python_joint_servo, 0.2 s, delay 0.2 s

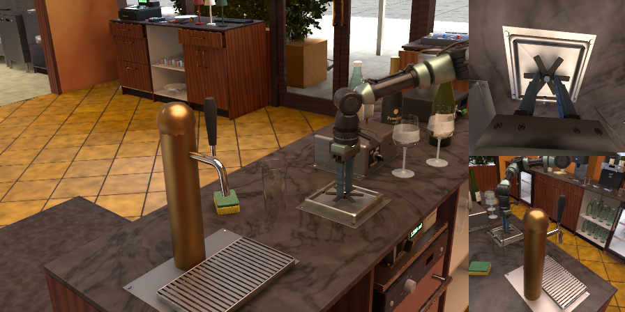R joints 71 80 -108 102 76 -74 48, 437 -130 45, 0 0 -100, 23 97 0, 30. Torso joints 634. Camera 63 1068 659, 47 -80 -38, -87 -49 -5
arm.servo_j([1.239, 1.402, -1.888, 1.778, 1.335, -1.299, 0.832])
arm.gripper.move(0.030)
torso.move(0.634)

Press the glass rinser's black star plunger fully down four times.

arm.servo_j([1.224, 1.365, -1.913, 1.733, 1.306, -1.275, 0.817])
